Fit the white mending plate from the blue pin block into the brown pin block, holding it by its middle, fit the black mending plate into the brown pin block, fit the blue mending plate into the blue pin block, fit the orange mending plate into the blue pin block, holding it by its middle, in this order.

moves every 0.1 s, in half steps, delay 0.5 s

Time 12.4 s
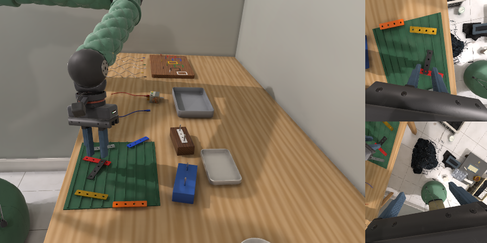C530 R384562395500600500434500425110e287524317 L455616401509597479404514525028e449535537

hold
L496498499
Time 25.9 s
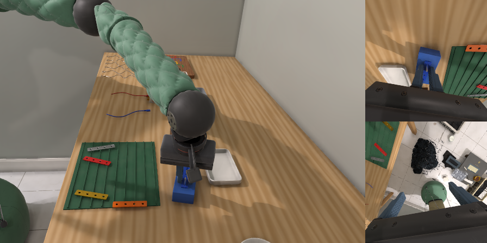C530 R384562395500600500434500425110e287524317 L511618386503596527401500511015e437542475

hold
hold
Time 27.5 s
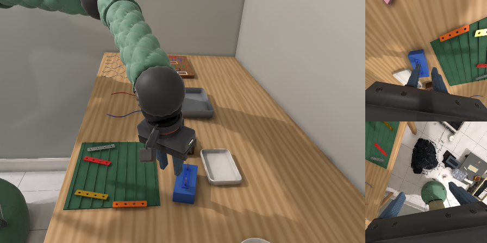C530 R384562395500600500434500425110e287524317 L500607380515596522418500557028e440532482

L457528479498558502500e499520492
L472530487500538500500e496528485
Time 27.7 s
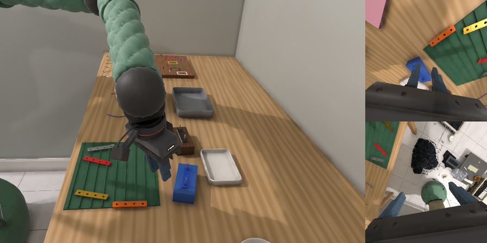C530 R384562395500600500434500425110e287524317 L493608377521596517438500579028e442530487

L485522495500518500500
L494510499
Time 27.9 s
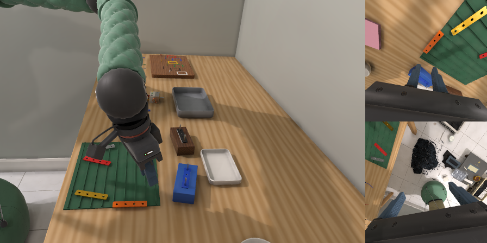C530 R384562395500600500434500425110e287524317 L488610374524596511460500592028e442530489

hold
L498496502500500500500
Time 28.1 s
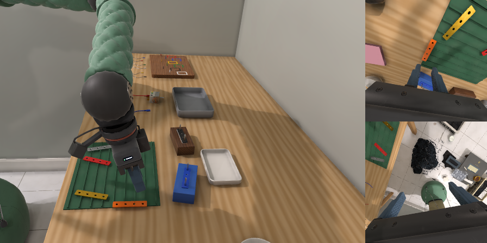C530 R384562395500600500434500425110e287524317 L484612372525597506475500597028e443530490

L498494502
L498496500
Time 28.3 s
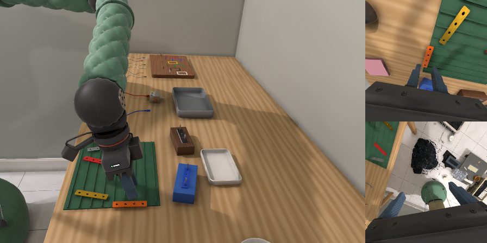C530 R384562395500600500434500425110e287524317 L482615371526596504487500599028e443531490

L498506500
L498520502
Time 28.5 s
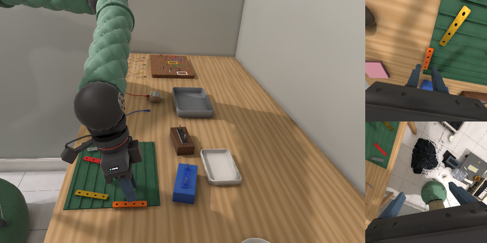C530 R384562395500600500434500425110e287524317 L482617371526597503488500599028e443532491

L498528502
L498530502
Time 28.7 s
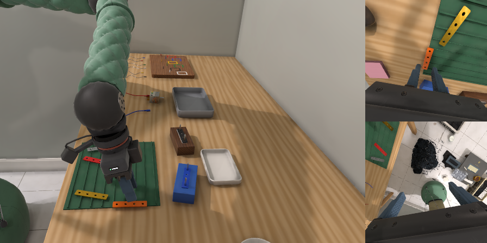C530 R384562395500600500434500425110e287524317 L482617371526597503488500599028e443532491

L496522501
L496512501
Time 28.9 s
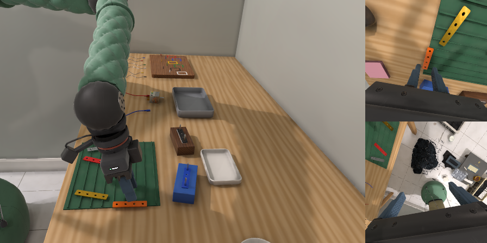C530 R384562395500600500434500425110e287524317 L482617370526597503488500599028e443532491

L496502499
hold
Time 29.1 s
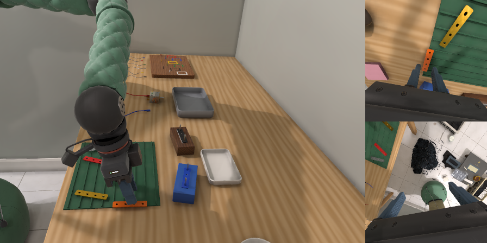C530 R384562395500600500434500425110e287524317 L482619371526597503488500599028e443534490

L498496502500500500472
hold
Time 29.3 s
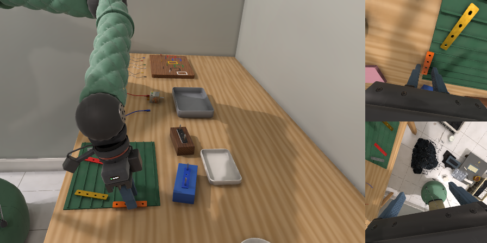C530 R384562395500600500434500425110e287524317 L482623371526597503488500599028e443536490

hold
L498496500
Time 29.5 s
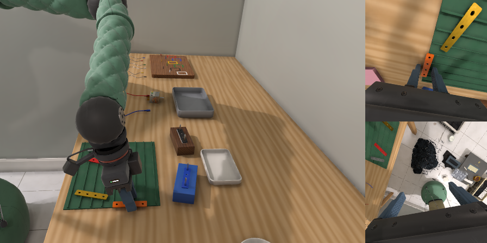C530 R384562395500600500434500425110e287524317 L482624371526597503488500599028e443537490

hold
hold
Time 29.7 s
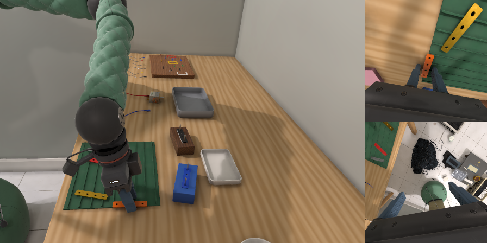C530 R384562395500600500434500425110e287524317 L481624371526597503488500599028e443537490

hold
L498486502
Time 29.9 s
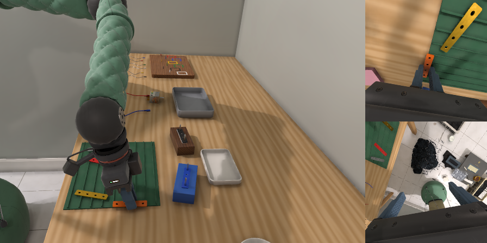C530 R384562395500600500434500425110e287524317 L482624371525597503488500599015e443537490

L500474502500496500500
Re504510501 L509456509500480500500e493490479
L521448518500460500500e492490476
L536448526500444500500e490492472
L546460532500436500500e489500468
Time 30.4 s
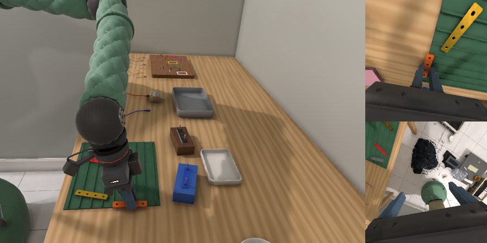C530 R384562395500600500434500425110e287524317 L482624371525597503488500599015e443537490

L549468534500432498500
L551474537500432498500
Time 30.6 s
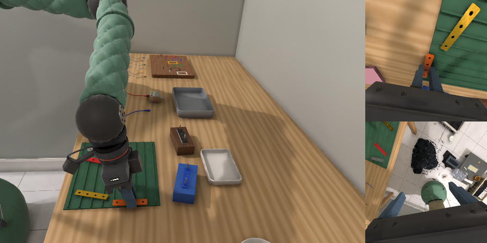C530 R384562395500600500434500425110e287524317 L482621371525597504486500599015e443535490

L551476537500434500500
L551476539500434500500
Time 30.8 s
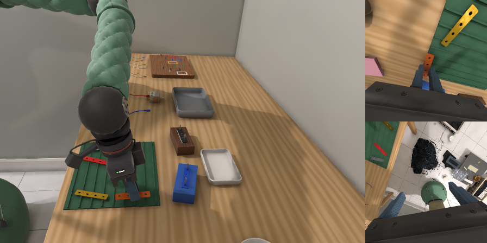C530 R384562395500600500434500425110e287524317 L485616373524597508470500595015e443532490

L551478539500432500500e485518457
L549482534500434498500e482520448
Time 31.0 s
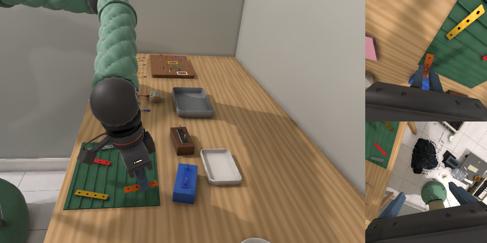C530 R384562395500600500434500425110e287524317 L489613375522597512454500589015e443531489

L548492532502440498500e477526444
L540508529502450498500
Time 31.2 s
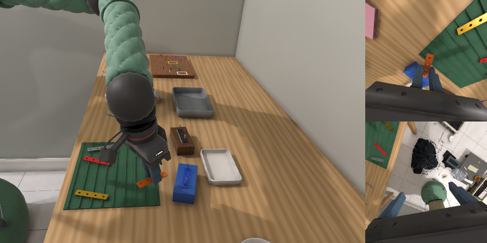C530 R384562395500600500434500425110e287525317 L494611379519597517433500574015e442531488

L525514518500468500500
L507516509500486500500
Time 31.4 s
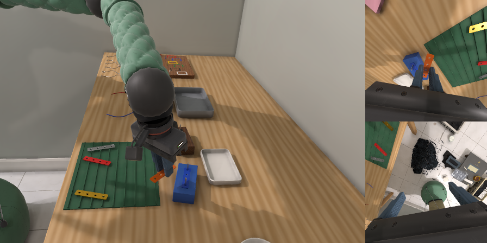C530 R384562395500600500434500425110e287525317 L500609383514597521417500556015e442532488

L498508502
hold
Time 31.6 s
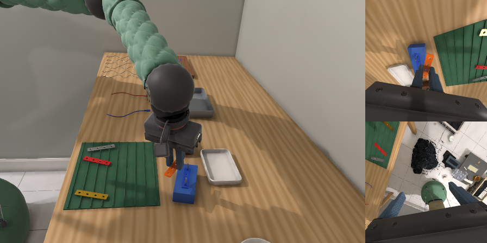C530 R384562395500600500434500425110e287524317 L505607387509597524406500535015e441532486

hold
hold
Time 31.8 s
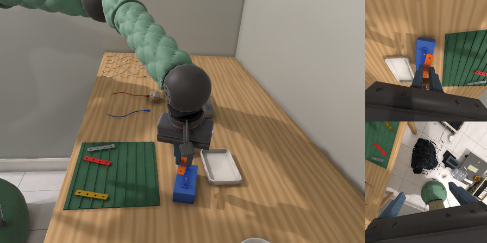C530 R384562395500600500434500425110e287524317 L510608390504597526401500516015e440534483

L496500501
L496504501
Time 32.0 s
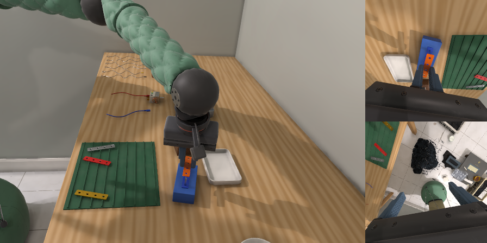C530 R384562395500600500434500425110e287524317 L511610391502597526400500510015e440536482

L496508501
L498510502
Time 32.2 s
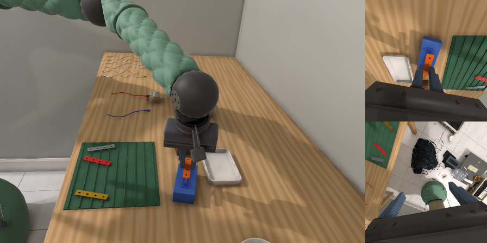C530 R384562395500600500434500425110e287524317 L511611390502597526400500510015e440536482

L496514501
L496516501
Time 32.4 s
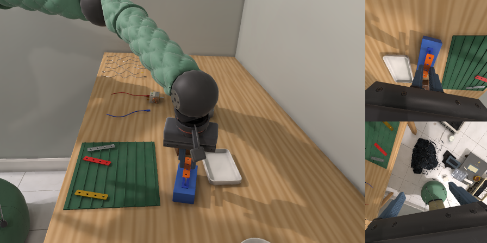C530 R384562395500600500434500425110e287524317 L511611390502597526400500510015e440536482

L496516501
L496514501
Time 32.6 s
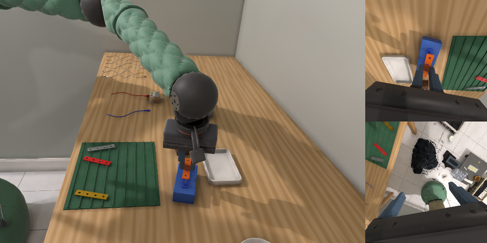C530 R384562395500600500434500425110e287524317 L511612390502597526400500510015e440536482

L496508501
L498502502
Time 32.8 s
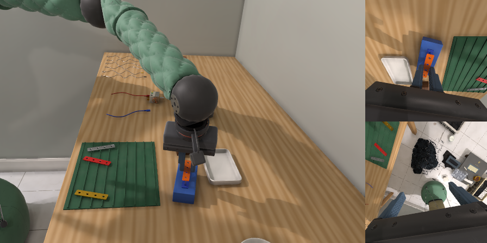C530 R384562395500600500434500425110e287524317 L512613390502597526400500510015e440537482

hold
hold
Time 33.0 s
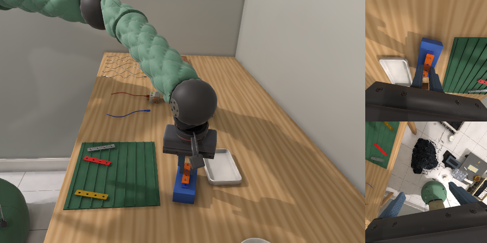C530 R384562395500600500434500425110e287524317 L511616390502597526400500510015e440539481

L496496501
hold
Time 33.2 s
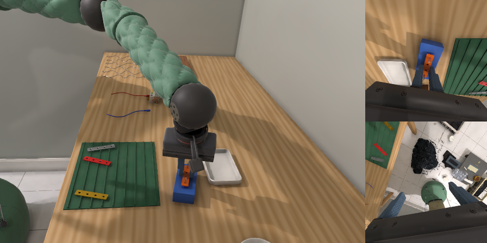C530 R384562395500600500434500425110e287524317 L511617390502597526400500510015e440540481

L496496501500500500525
hold
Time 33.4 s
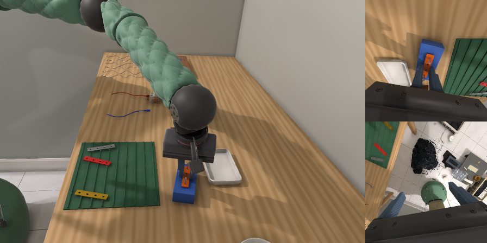C530 R384562395500600500434500425110e287524317 L511618390502597526400500510015e440540481

hold
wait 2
L498486502
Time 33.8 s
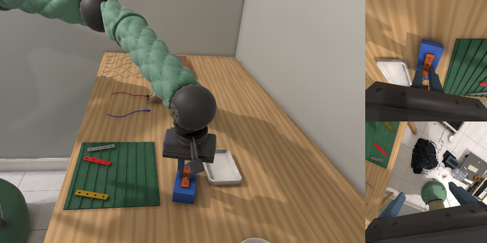C530 R384562395500600500434500425110e287524317 L511618390502597526400500510015e440540481

L498472502
L496448501
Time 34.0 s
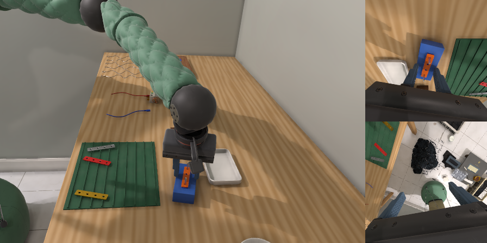C530 R384562395500600500434500425110e287524317 L511618390502597526400500510040e440540481

L493428503e492480476
L484412510e495464491
L475404518
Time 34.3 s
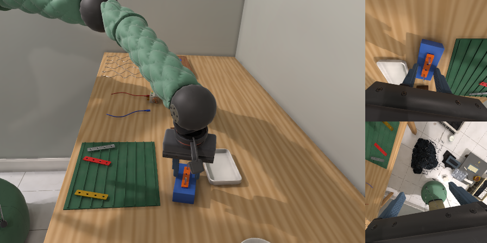C530 R384562395500600500434500425110e287524317 L511618390502597526400500510040e440540481

L465414527
L456424531
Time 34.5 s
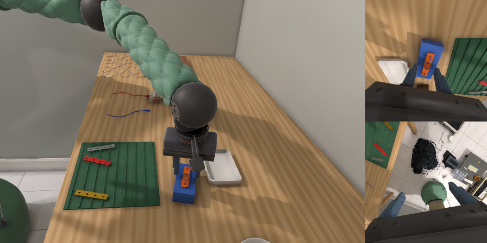C530 R384562395500600500434500425110e287524317 L512615390502597526400500510040e440539481

L457444530
L463456527
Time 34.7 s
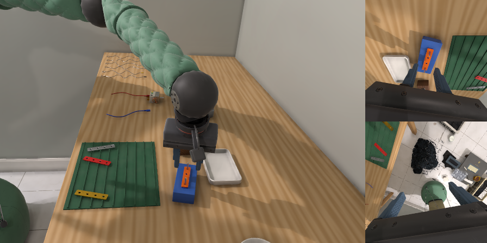C530 R384562395500600500434500425110e287524317 L511609391502597526400500510040e440535483

L473472518
L482480511e498498489
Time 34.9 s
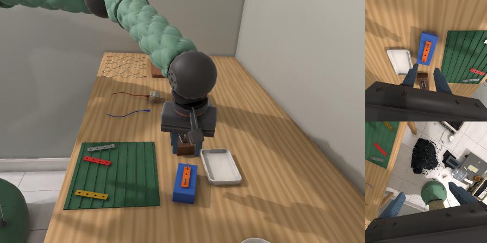C530 R384562395500600500434500425110e287525317 L508597393503597526400500510040e443527491

R496498499
hold
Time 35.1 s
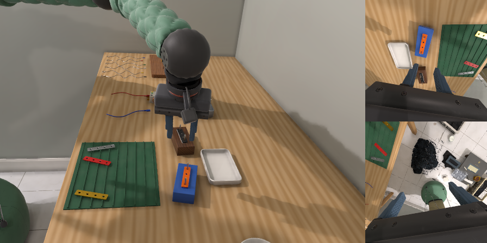C530 R384562395500600500434500425110e287525317 L505592395503597526401500510040e444525494

hold
hold
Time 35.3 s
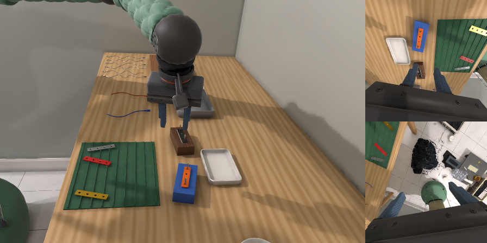C530 R384562395500600500434500425110e287525317 L501587398503597526400500510040e445522499

hold
L496496501
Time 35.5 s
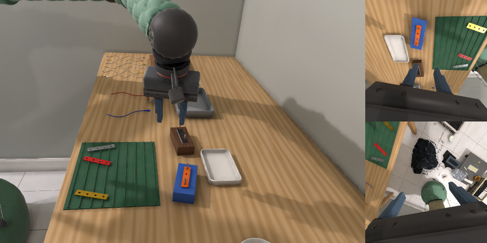C530 R384562395500600500434500425110e287525317 L499585399503597526400500510040e445520501

hold
hold
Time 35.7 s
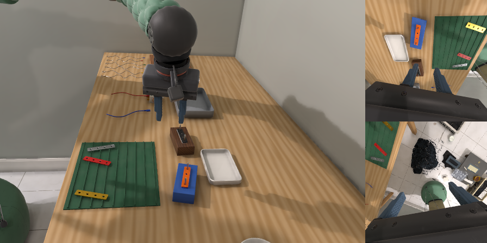C530 R384562395500600500434500425110e287525317 L499585399502597526400500510040e445520501

hold
hold
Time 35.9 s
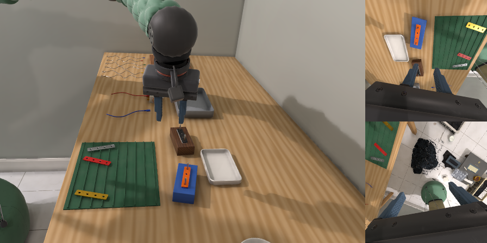C530 R384562395500600500434500425110e287525317 L499585399502597526400500510040e445520501

hold
hold
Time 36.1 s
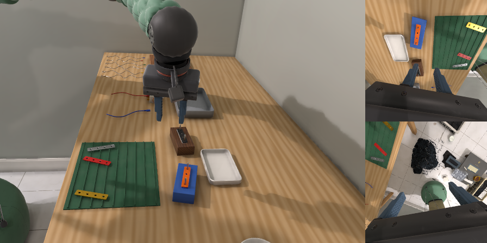C530 R384562395500600500434500425110e287525317 L499585399502597526400500510040e445520502

hold
hold
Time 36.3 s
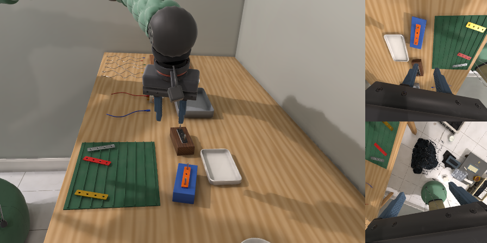C530 R384562395500600500434500425110e287525317 L499585399502597526400500510040e445520502

hold
hold
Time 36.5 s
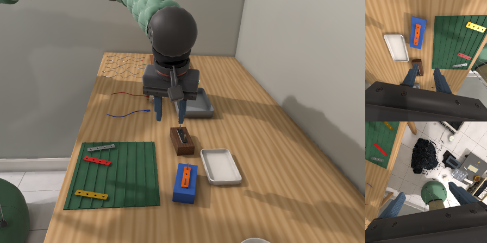C530 R384562395500600500434500425110e287525317 L499585399502597526400500510040e445520502

done
